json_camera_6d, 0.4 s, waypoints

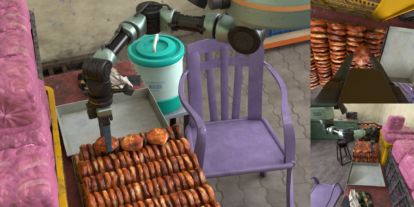R -141 106 1487, 4 80 59, -31 -55 77, 55. Camera 1886, -4 -80 -59
{"arm": {"position": [-0.141, 0.106, 1.487], "rotation": [-0.948, 0.218, -0.230, -0.314, -0.552, 0.772], "gripper": 0.055}}

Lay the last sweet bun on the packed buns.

{"arm": {"position": [-0.141, 0.115, 1.494], "rotation": [-0.949, 0.218, -0.230, -0.314, -0.553, 0.772], "gripper": 0.055}}
